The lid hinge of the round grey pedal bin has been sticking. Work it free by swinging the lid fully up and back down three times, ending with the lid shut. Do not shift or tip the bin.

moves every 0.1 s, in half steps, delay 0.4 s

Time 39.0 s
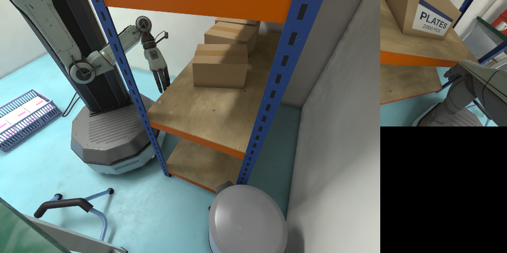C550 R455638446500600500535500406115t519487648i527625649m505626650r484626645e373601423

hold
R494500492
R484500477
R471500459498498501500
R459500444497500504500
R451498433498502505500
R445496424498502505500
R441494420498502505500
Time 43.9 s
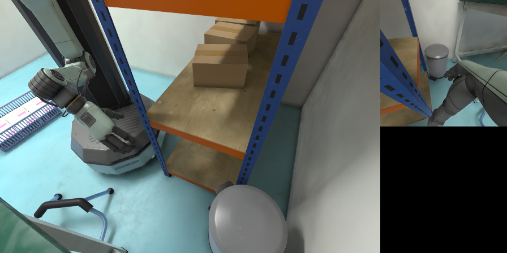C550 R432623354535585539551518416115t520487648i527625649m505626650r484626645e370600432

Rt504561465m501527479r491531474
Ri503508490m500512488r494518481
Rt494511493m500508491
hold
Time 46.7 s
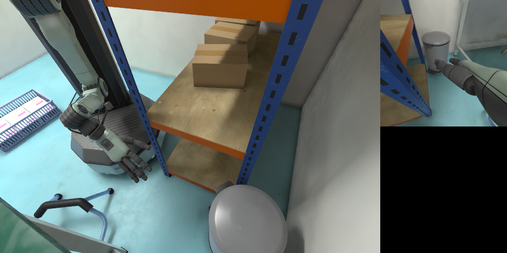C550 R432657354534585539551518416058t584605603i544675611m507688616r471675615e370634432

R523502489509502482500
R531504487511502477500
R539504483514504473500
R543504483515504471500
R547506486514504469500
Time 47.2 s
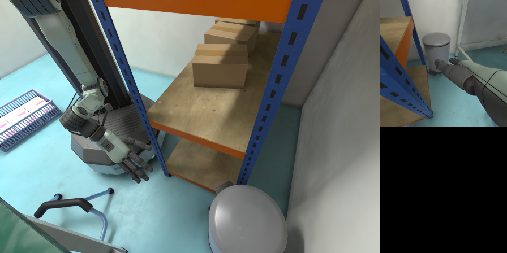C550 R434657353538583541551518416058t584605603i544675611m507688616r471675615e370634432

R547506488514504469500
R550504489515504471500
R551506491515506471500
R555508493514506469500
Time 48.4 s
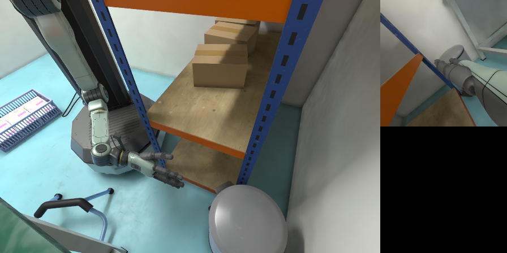C550 R469658347579525555555509417058t584605603i544675611m507688616r471675615e374634420

R537504511505504488500
R519502506
hold
R500500500500500500500
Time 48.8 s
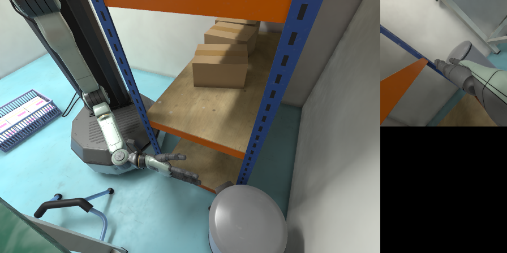C550 R484658349584503555555506416058t584605603i544675611m507688616r471675615e378634414

hold
hold
R518502496
R535502490
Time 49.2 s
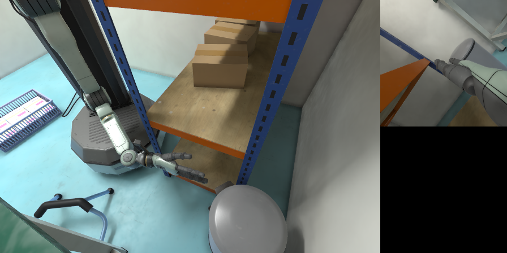C550 R489658350584497554554505416058t584605603i544675611m507688616r471675615e380634413

R548502485
R554502482
R549502482
R542502486
R529500490
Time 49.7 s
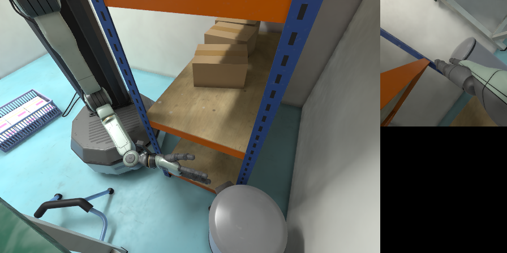C550 R493659349584497554554505416058t584605603i544675611m507688616r471675615e382633410

R517496494
R509484496501500502500
R505470497504500503500
R504450494509502505500
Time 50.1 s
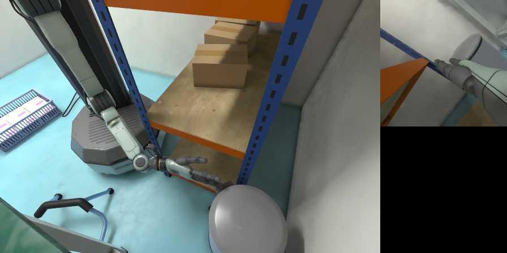C550 R504659346584496554554505416058t584605603i544675611m507688616r471675615e389631402

R505432488512502505500r501503496
R509418482512502507500r501504495
R513412476514502506500r501504494
R516406470514502506500r502504494
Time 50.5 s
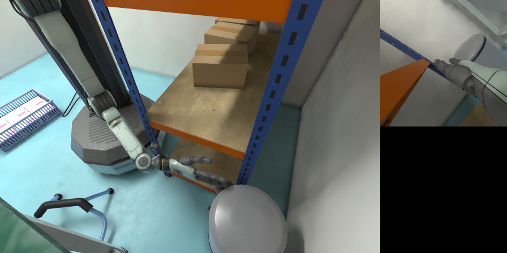C550 R506656345584497554554507416058t584605603i544675611m507688616r470675615e390631402

R521404465515502508500r502503495
R525402461515502508500r502505493
R525406456515502508500r502505492
R527410451515502508500r502504493
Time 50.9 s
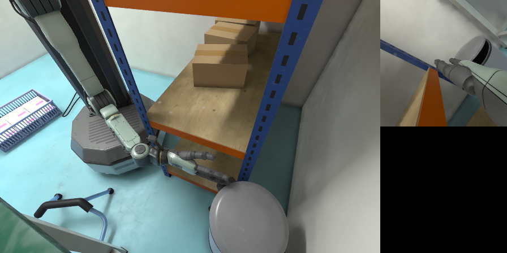C550 R509639341585496552552519417058t584605603i544675611m507688616r470677612e389631403

R532414447512504507500r502503494
R534420441512504507500r502503493
R536424438510504506500r501504492
R541430433508504507500r501502494
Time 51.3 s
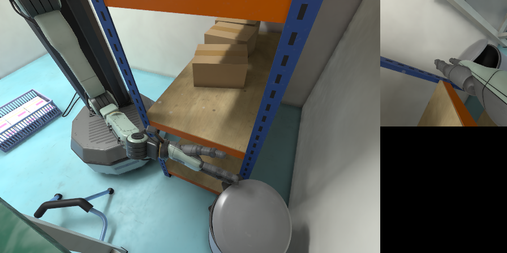C550 R514618332586495550549533419058t584605603i544675611m507688616r470678611e395628395

R543436430508504507500
R543442425507504505500r500504495
R544450422505506506500r500501501
R547462419503508505500r499503497
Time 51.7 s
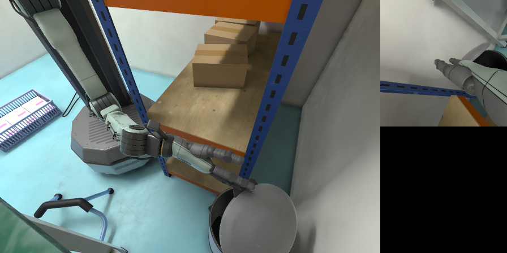C550 R521599319588495547544545422058t584605603i544675611m507688616r472678608e406620382

R549474418500508504500r499499502
R545488424500506504500r499497504
R540500431500508504500r498496506
R534504443m499500500r499497505
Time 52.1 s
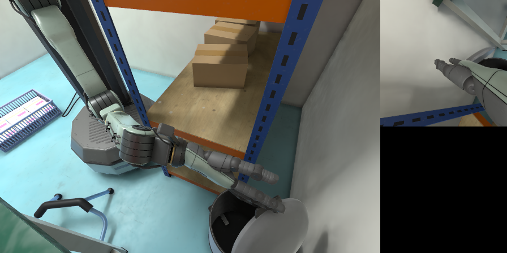C550 R531586303589497545540552424058t584605603i544675611m507688616r472681605e417605366

R529504455499506503500
R520504468
R513504480499504503500m497500500
R506504490
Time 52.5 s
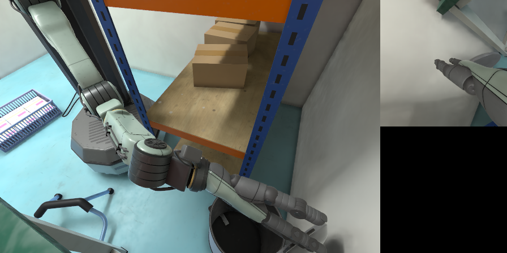C550 R541582285591499541535553423058t584605603i544675611m509688617r471678610e426587355

R503504496m496500500r502501499
hold
Rm495500500
Rr503502498
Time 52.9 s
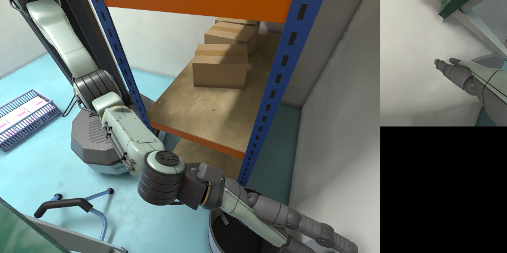C550 R546582278592500539533552421058t584605603i544675611m509688617r470676613e430576350

R496502506r503502497
R490502516502500499500m494501500
R481502529502498499500r503503496
R474502542504496498500
R466506553504496498500r501504493
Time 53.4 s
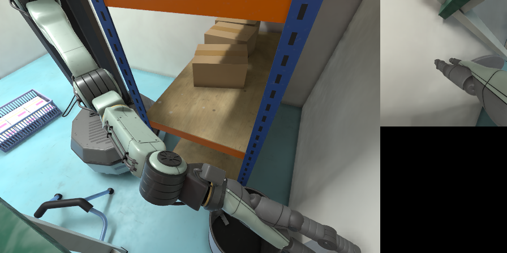C550 R546583277592501538532552421058t584605603i544675611m509688617r470676614e430575349

R460510564504494498500m495501498r501505492
R457516572503492496500r500504493
R454526578502492495500m496503496r499504493
R454536583499492494500m497504494r499503493
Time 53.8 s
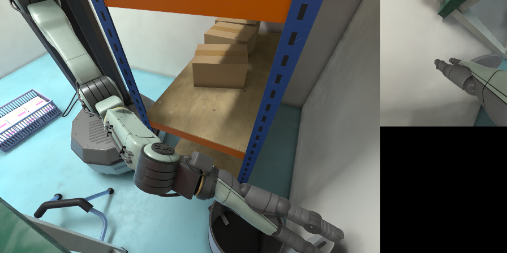C550 R542582283592500539533552422058t584605603i544675611m508688618r472675614e427585354

R454546583496492493500m499504494r499502495
R454556578495492494500r499501499
R457562575494492492500m500504494r499500500
R458566574491494491500m502502497
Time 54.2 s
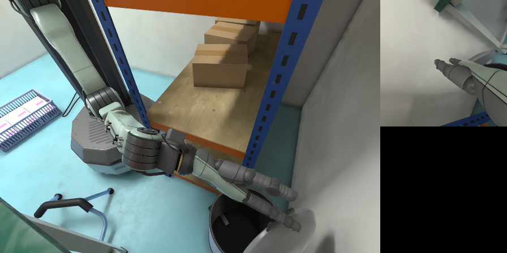C550 R533585299591498542537552423057t584605603i544675611m505686619r473677612e419602364

R462572568488494490500m503500499
R466578561488494490500m502500500
R467584556487494491500m501501499
R469588551487496491500
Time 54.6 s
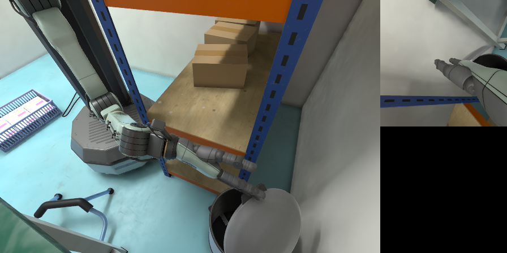C550 R523597316589496546542547422058t584605603i544675611m504688617r472678611e408618379

R474590546486496489500
R476592541484496490500
R477592536483498493500
R482592531483498493500
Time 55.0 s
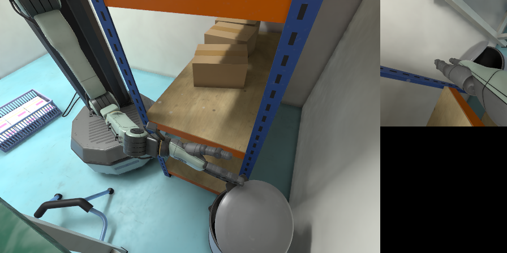C550 R515614330587495549548536420057t584605603i544675611m507687619r471677612e397627393

R486590525482498491500
R487586520485498492500
R491572513486498494500
R495556509488498495500
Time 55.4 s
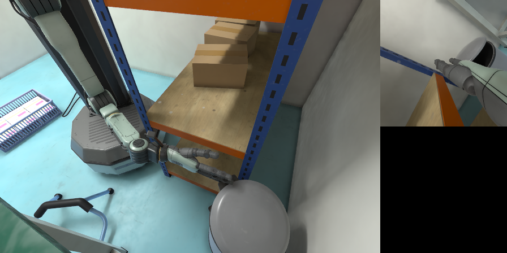C550 R509634340586495552551522417058t584605603i544675611m507688617r471677612e390631402

R497538504
R500522500496500500500
R500510500
hold
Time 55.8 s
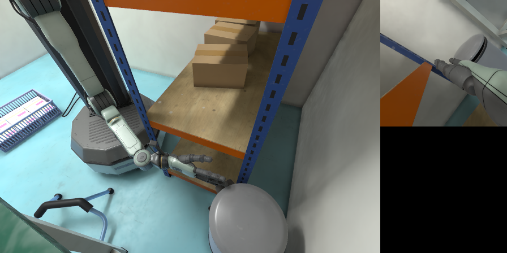C550 R506653344585496553553509416058t584605603i544675611m507688617r471677612e390631403

hold
R500486500503500501500
R502468499505500502500
R504448494509500505500
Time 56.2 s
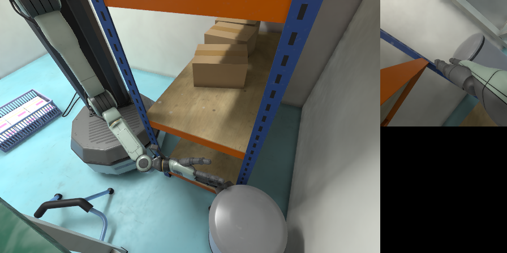C550 R506659345584497554554505416058t584605603i544675611m507688617r471677612e391630401

R507432488510502506500
R511418481512502507500
R514410478514502506500
R517404471514502506500
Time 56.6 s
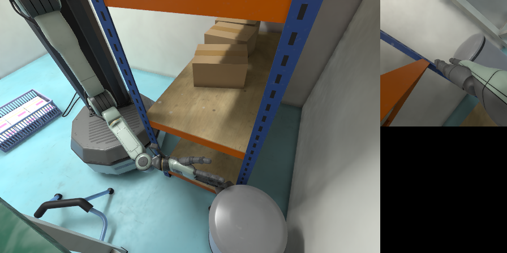C550 R506656345584496554554508416058t584605603i544675611m507688617r470677611e390631402

R521404465515502508500
R524404459515502508500r502500499
R527406455515502508500
R529410450514502506500
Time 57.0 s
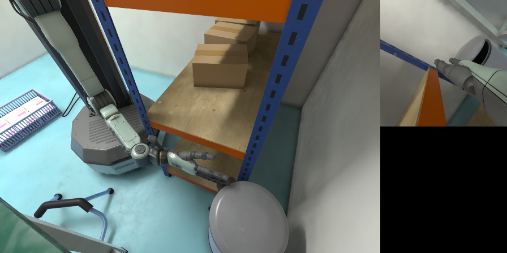C550 R509639341585496552552519417058t584605603i544675611m507688617r470677612e389631403

R530414447512502507500r502501499
R533420444512504507500
R536422438511504508500r502502499
R541430433508504507500r502501500
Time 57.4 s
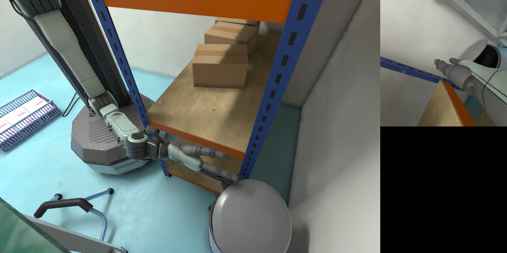C550 R514618332587495550548534419058t584605603i544675611m507688617r470676612e395628395

R543436428507504505500r502501499
R543444425507504505500
R547448423505506506500r500501498
R548460421503506505500r499501498
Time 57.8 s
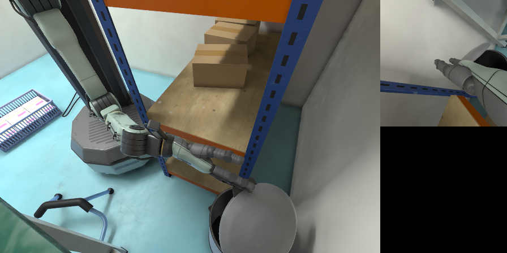C550 R521599319588495547544545422058t584605603i544675611m507688617r471676612e406620381

R550474420502506504500r499501498
R545488424500508504500r498501499
R540500431500508504500
R533506444499506503500r497501499
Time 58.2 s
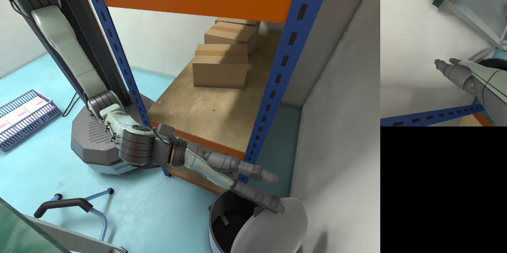C550 R531586302590497544539551424058t584605603i544675611m507688617r473677612e417605366

R526508454499506503500r497501498
R521506465r498501498
R514504478501504502500m497500499
R506504490501504502500r500503496
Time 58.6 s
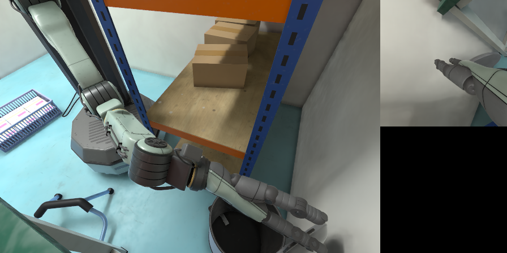C550 R541582286591499541535553423058t584605603i544675611m508688617r473677612e426587354

Rr501504495
Rm496501498
R499504498
Rm495501500r502502497
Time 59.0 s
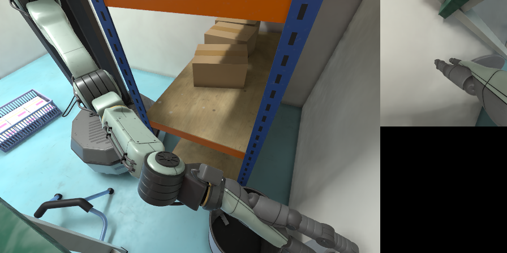C550 R546582278592500539533552422058t584605603i544675611m509687618r470676613e430575349

Rm495501499
R494502505r502503496
R488502517503500501500m494500499r502504494
R482502531502498499500m494504495r502503494
R475502544502496499500m494505493
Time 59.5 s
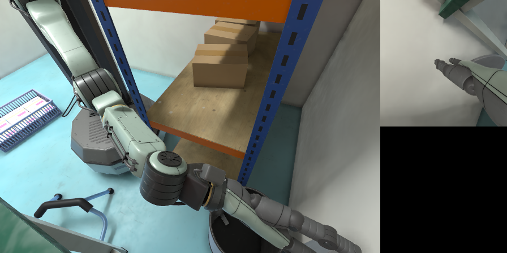C550 R546582278592500538533552421058t584605603i544675611m509688617r470677612e430575349

R468506553504494498500r502503494
R462512563503494496500m495503495r501504493
R457518570503494496500m495501498r501504492
R452528579503492496500m496501497r500505491
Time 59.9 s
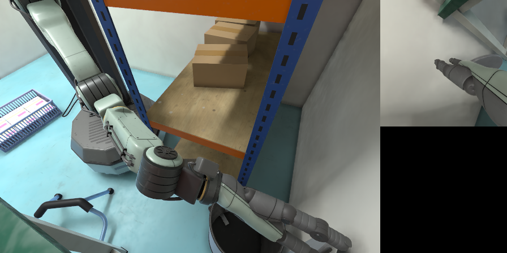C550 R544582281592500538533552421057t584605603i544675611m508686619r470677612e428582352

R452538584499492494500r500505491
R452548584496492493500m498503494r499505491
R455556580496492493500m499504493r499504491
R457562577494492492500m500505492r499499501
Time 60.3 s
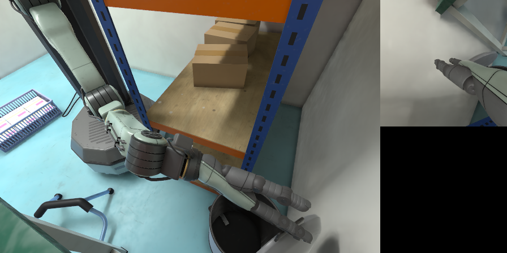C550 R536584294591499541536552423058t584605603i544675611m506688617r472678611e421598361

R460568573491492491500m501505491r499497504
R462574568488492490500m502502497r499497504
R464578562488494490500m503500500
R467582556487496491500
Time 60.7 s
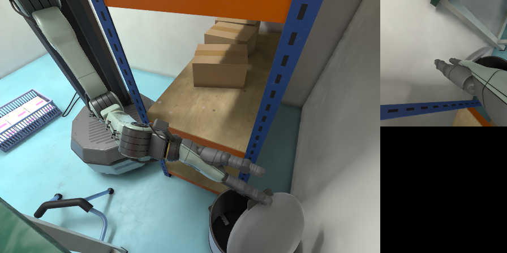C550 R525593312590497544540549422057t584605603i544675611m504687618r472681606e411614375

R469586551485496492500m501500499
R472590547484496490500r500503496
R476592541484496490500
R479592535485496492500m500503496r500504494
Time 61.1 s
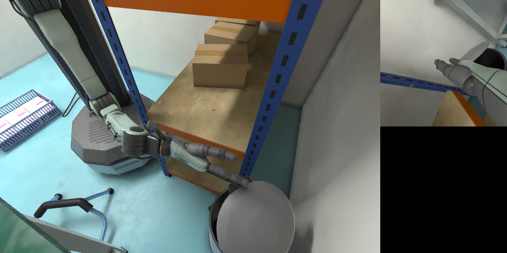C550 R517609327587495549546539420058t584605603i544675611m506688617r471675615e399625390

R482592531485498492500
R486592525482498491500
R487586520483498493500r501503495
R491572513486500494500r501504494
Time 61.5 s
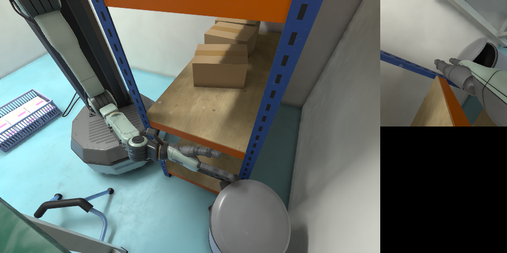C550 R510629338586495551551525418056t584605603i544675611m507685621r471676613e391630401

R495556509489500496500
R497538504494498496500r501504494
R500522500r501503494
R500510500498500501500r500500499
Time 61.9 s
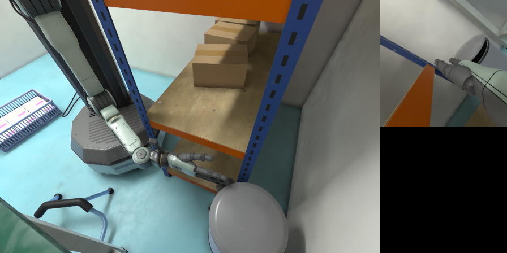C550 R507649344585496553553512416057t584605603i544675611m507687619r471676613e389631403

Rr499499501
hold
hold
R500486500501500502500
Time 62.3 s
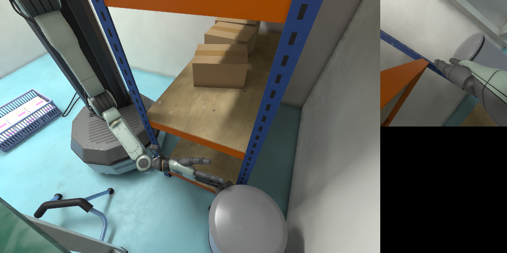C550 R506659345584496554554506416057t584605603i544675611m507687619r472678611e391630401

R502468499504500503500
R504448494508500503500
R507432488512502505500r501503496
R511418481512502507500r501504495
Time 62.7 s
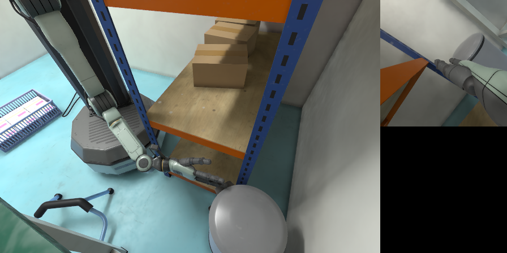C550 R506659345584497554554506416057t584605603i544675611m507687619r471675615e391630401

R514410478514500506500r502504494
R518404469515502508500r502504494
R520404463515502508500r502503495
R523404460515502508500r502505492
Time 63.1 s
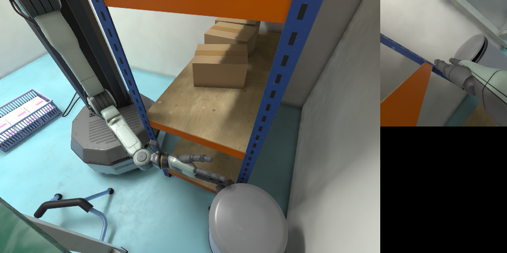C550 R507649343585496553553513416057t584605603i544675611m507687619r470674615e389631403

R525408456515502508500
R530410452514504506500r502505492
R532412447512504507500r502504492
R534420443512502507500r502504492
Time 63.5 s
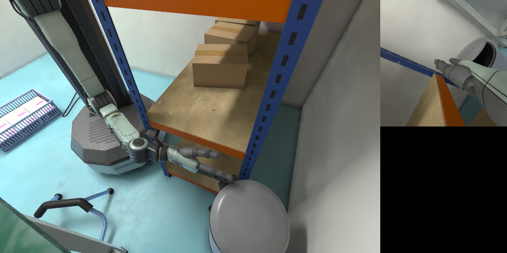C550 R511628337586496551550526418057t584605603i544675611m507687619r470676613e391630400

R536424438510504506500r501505491
R539430434508504507500r500505490
R543434428508504507500r500505490
R543442425507506505500r500505490
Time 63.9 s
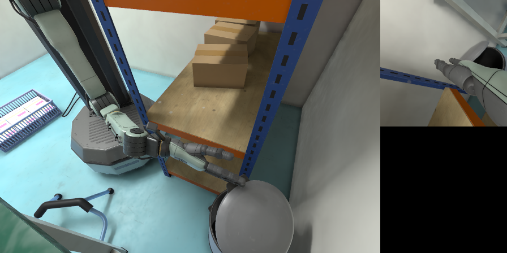C550 R517608326587495549546540421057t584605603i544675611m507687619r471677611e400625389

R546450422505506506500r499505490
R547462419503506505500r499505490
R547474419501508506500r499504490
R545490424500508504500r498504491
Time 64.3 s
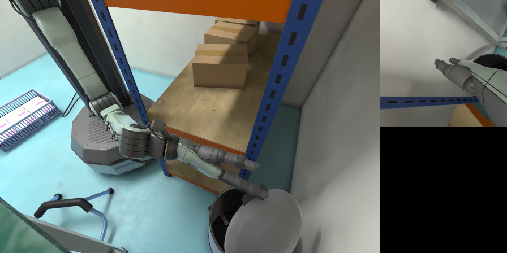C550 R526592311589496546542549424057t584605603i544675611m507687619r472679609e412613374

R540498431499508503500m499502497r499503493
R533504444499508503500
R528504453499506503500m497503496r501503494
R521506465499504503500m496503495r501503494
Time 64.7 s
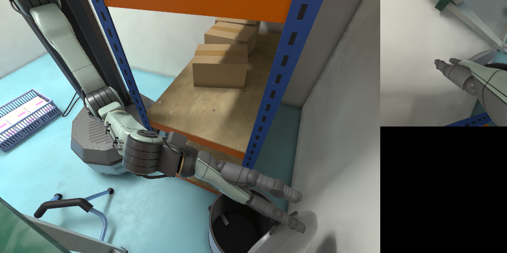C550 R536583293590498543537553424057t584605603i544675611m508687619r471682605e422596360

R512506479499504503500
R506506490m495502496r502502494
Rm494502496r503503494
R500504500501502502500m494502495r503503494
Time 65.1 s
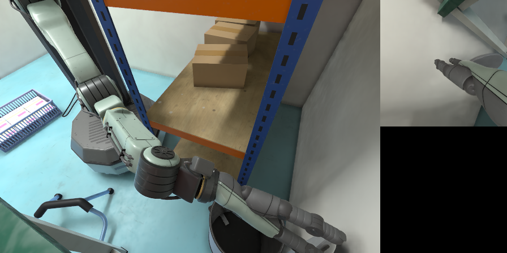C550 R544582280592499540534553422057t584605603i544675611m510687618r469682605e428580351

Rm493502495
Rm493503494
Rm492503493
R496504506m492504491r504504493
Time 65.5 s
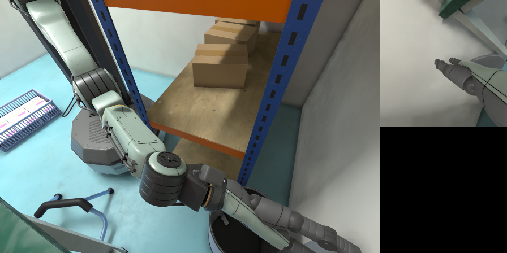C550 R546582277592500538533552421057t584605603i544675611m510687618r469681606e430575349

R490504516503498501500m491504491
R479506530r503503493
R471506541504498498500m491505493r503503494
R466510553504496498500m492505494r502503494
